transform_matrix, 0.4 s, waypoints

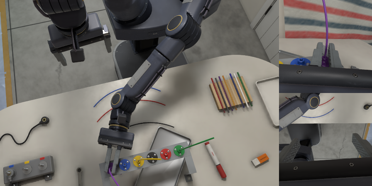R 350 -352 371, 0 0 -100, 0 -100 0, 110. L 625 -396 134, 88 -47 5, -48 -88 8, 12. Camera 698 -320 941, -33 11 -94, 32 95 -1
right matrix: 1.000 -0.001 -0.002 0.350 -0.001 -1.000 0.002 -0.352 -0.002 -0.002 -1.000 0.371; gripper: 0.110
left matrix: -0.003 -0.476 0.879 0.625 0.098 -0.875 -0.474 -0.396 0.995 0.084 0.049 0.134; gripper: 0.012

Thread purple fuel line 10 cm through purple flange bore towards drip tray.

right matrix: 1.000 -0.001 -0.001 0.350 -0.001 -1.000 0.001 -0.352 -0.001 -0.001 -1.000 0.371
left matrix: 0.000 -0.477 0.879 0.620 0.098 -0.875 -0.475 -0.394 0.995 0.086 0.046 0.134
